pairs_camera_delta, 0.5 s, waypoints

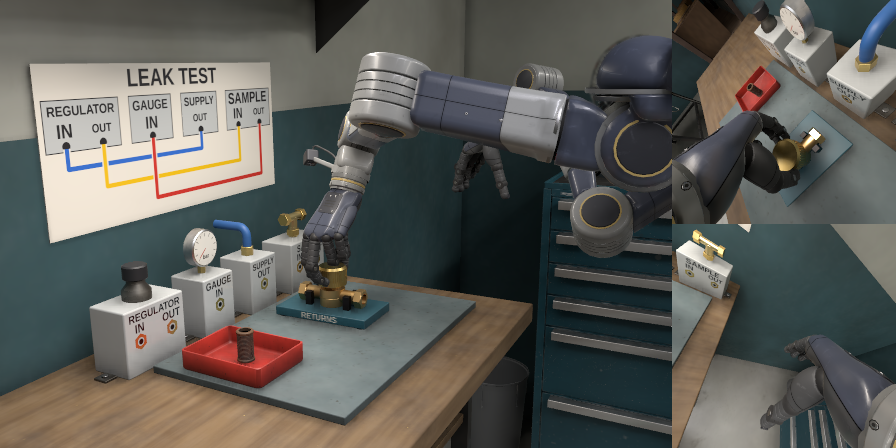R 288 -69 1370, 2 97 22, -64 -16 75, 96, tips 15 -12 123, 21 106 124, 4 106 125, -13 107 122, -28 104 102. L -8 80 1169, 16 92 36, 64 -38 67, 45, tips 15 -15 124, 24 -75 125, 6 -75 125, -10 -40 62, -21 -40 56. Base. Camera 427, -2 -97 -22

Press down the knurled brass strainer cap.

R: position x=+0 y=+0 z=+0 rotation rx=+0.0 ry=+0.0 rz=-0.1 | L: position x=-2 y=-1 z=+2 rotation rx=+1.8 ry=+63.8 rz=+14.0 grip=-14 thumb thumb_x=+0 thumb_y=-20 thumb_z=-4 index index_x=-1 index_y=+11 index_z=-2 middle middle_x=+0 middle_y=+11 middle_z=-3 ring ring_x=+0 ring_y=+0 ring_z=-4 little little_x=+0 little_y=-1 little_z=-4 | base forward=+0 left=+0 turn_left=+0.0
